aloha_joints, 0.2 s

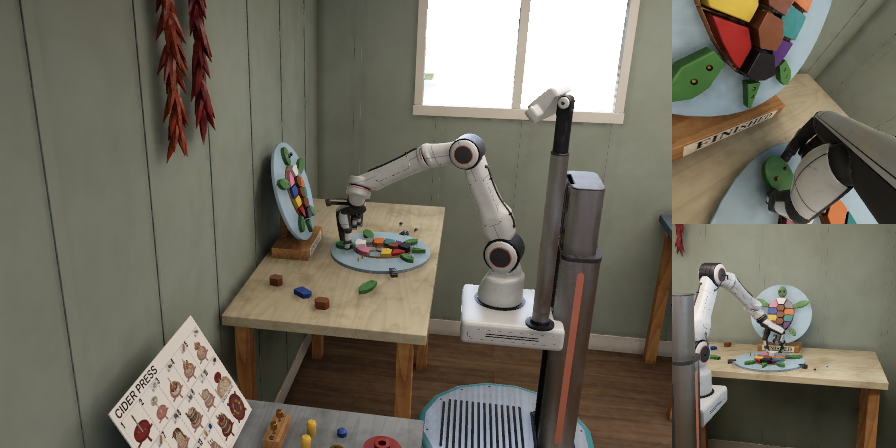R joints 14 18 102 -57 51 67, 640 -240 37, 0 0 -100, 40 -92 0, 31, tips 22 31 176, 21 103 178, 9 64 89, -14 61 80, -31 60 72. Torso joints 377. Base. Camera 212 2207 1032, 17 -92 -35, -98 -19 1
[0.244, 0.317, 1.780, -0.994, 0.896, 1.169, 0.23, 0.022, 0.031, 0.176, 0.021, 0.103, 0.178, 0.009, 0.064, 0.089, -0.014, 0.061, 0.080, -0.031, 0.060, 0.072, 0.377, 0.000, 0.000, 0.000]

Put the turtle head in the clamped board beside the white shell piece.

[0.244, 0.316, 1.780, -0.993, 0.897, 1.168, 0.26, 0.021, 0.028, 0.176, 0.021, 0.105, 0.178, 0.009, 0.064, 0.089, -0.014, 0.061, 0.079, -0.031, 0.059, 0.072, 0.377, 0.000, 0.000, 0.000]
